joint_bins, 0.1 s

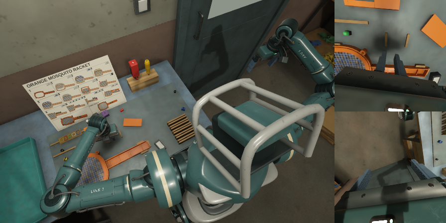R joints 126 74 -99 103 -74 113 -149, 384 -399 324, 0 0 -100, 0 100 0, 110. L joints 70 86 -82 118 -97 80 32, 349 393 78, 0 0 -100, 0 -100 0, 22. Torso joints 380. Base. Camera -21 242 989, 42 -18 -89, -33 -94 3

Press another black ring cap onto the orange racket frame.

128 127 128 128 128 128 128 255 128 128 128 127 128 128 128 50 128 129 127 128
